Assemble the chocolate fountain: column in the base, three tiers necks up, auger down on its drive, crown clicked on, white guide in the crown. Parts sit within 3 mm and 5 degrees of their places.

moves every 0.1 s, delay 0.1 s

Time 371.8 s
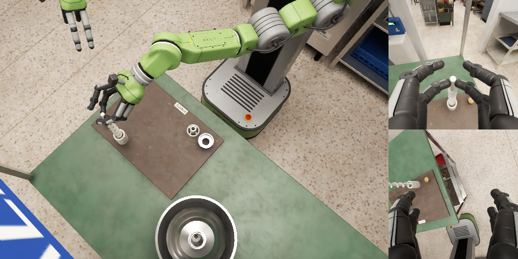C572 R415698394488593465454526585126t518426647i518574647m482574647r482426647e484676446 L440695325426546450444500583031t519524647i518476647m482489642r482510643e557682384

L501468500
L502462500
L505456497
L509457492
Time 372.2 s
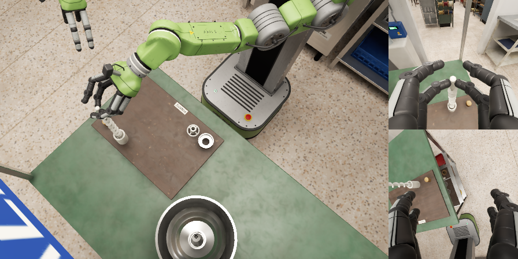C572 R415698394488593465454526585126t518426647i518574647m482574647r482426647e484676446 L440681325426546450444500583031t519524647i518476647m482489642r482510643e555677384

L516460483500501500500
L523463474
L526465470
L527464469
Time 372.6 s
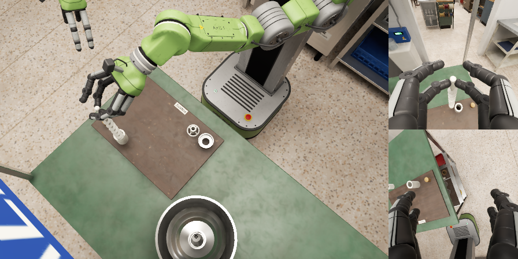C572 R415698394488593465454526585126t518426647i518574647m482574647r482426647e484676446 L447665317426546451445500583032t519524647i518476647m482489642r482510643e556671379

L528465469
L528466469500501500500
L528467469
L529468468
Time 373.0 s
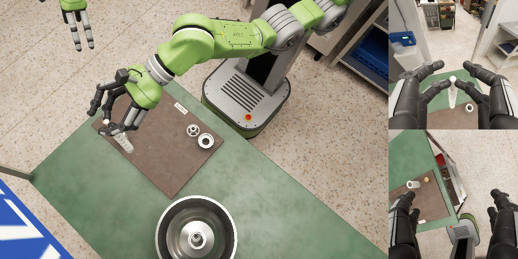C572 R415698394488593465454526585126t518426647i518574647m482574647r482426647e484676446 L458650303425545451446500584032t519524647i518476647m482489642r482510643e559664372

L530469466
L531471465
L531472465
L531473465500501500500
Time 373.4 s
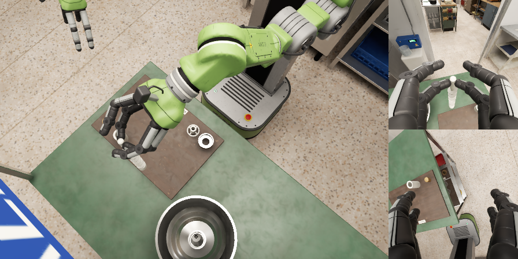C572 R415698394488593465454526585126t518426647i518574647m482574647r482426647e484676446 L470638288425546452446500584032t519524647i518476647m482489642r482510643e562655363

L532475465
L533477464
L533478464
L533479463
